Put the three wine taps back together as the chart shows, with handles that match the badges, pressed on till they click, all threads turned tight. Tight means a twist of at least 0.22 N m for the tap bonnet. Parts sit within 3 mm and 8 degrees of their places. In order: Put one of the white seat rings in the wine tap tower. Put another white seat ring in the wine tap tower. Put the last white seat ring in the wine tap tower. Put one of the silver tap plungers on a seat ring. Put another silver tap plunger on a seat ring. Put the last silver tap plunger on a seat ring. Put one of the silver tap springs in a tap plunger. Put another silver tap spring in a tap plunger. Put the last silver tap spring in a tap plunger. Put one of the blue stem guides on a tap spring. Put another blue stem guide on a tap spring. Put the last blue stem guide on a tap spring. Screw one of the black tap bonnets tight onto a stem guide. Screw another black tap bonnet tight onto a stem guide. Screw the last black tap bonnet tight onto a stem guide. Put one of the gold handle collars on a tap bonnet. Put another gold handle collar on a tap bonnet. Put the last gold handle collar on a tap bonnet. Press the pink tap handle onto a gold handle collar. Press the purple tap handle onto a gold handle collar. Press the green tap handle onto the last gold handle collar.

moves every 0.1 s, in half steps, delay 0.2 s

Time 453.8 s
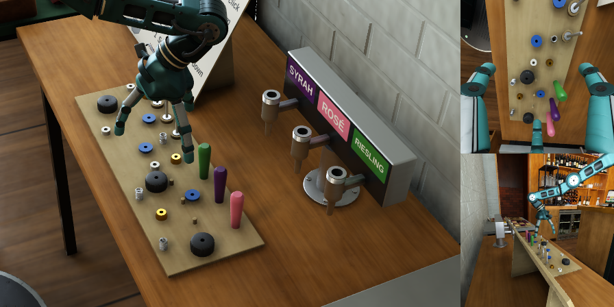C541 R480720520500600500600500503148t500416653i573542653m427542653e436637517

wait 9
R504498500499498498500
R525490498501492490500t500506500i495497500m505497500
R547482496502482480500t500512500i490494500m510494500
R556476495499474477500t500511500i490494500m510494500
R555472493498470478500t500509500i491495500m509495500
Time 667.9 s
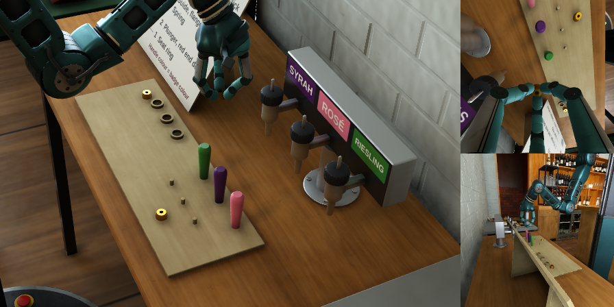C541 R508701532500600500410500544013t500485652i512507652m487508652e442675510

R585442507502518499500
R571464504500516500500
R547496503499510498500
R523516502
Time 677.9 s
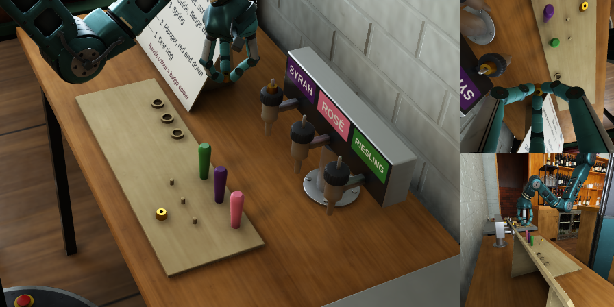C541 R511699537499600501408499539013t500486651i515508652m488507651e447672512

R575468428500514500500i490493495m510491493
R574470427500514500500i490493494m510491493
R576476425499516498500i490493494m510491493
R572484430499514498500i490493494m510491493
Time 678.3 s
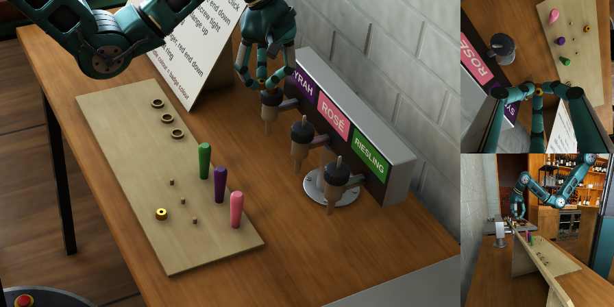C541 R526692521499600501413499549013t500486651i515508652m488507651e459666508

R552502448499510498500i490493495m510491494
R530516469499506498500i490493495m510491494
R511516488i490493495m510491494
R503508498i490493494m510490493
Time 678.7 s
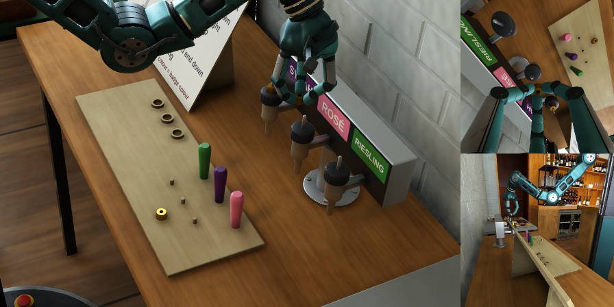C541 R539691508500600500417500556013t500486651i515508652m488507651e467661504

Ri490493495m510490493
Ri490493495m510490493
Ri491493495m510490493
Ri490493494m510490493
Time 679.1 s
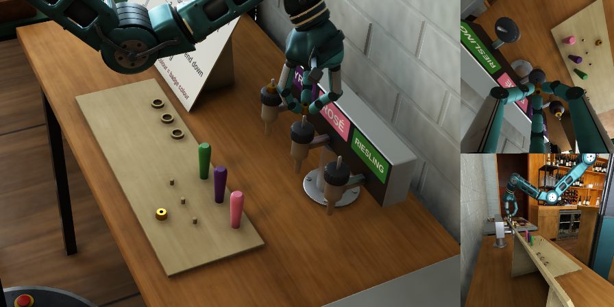C541 R540692507500600500418500557013t500486651i515508652m488507651e467661504

R500502500i491493494m510490493
R501510502i491493494m510490493
R501518502i491493495m510490493
R501518502i491493495m510490493
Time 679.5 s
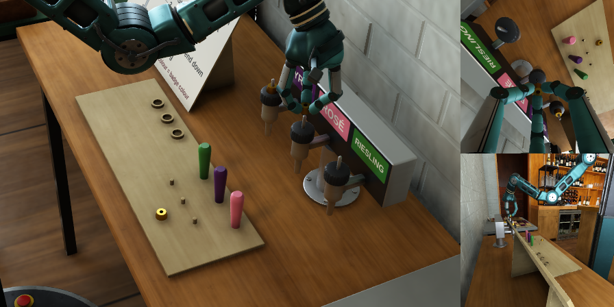C541 R541693507500600500418500557013t500486651i515508652m488507651e467661504

R500514500i491493495m510490493
R500508500t500509495i491493495m510490493
Ri491493495m510490493
R500500500i491493495m510490493
